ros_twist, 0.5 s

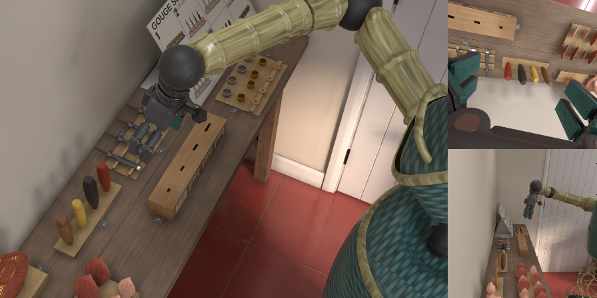R 650 133 325, 15 23 -96, -31 93 18, 112. Base. Camera -61 630 1497, 41 -41 -81, -68 -74 3

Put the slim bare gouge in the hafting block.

twist: {linear: {x: 0.094, y: -0.195, z: -0.182}, angular: {x: -0.14, y: -0.08, z: 0.07}}
gripper: {position: 0.112}
cmd_vel: {linear: {x: 0.000, y: 0.000}, angular: {z: 0.000}}
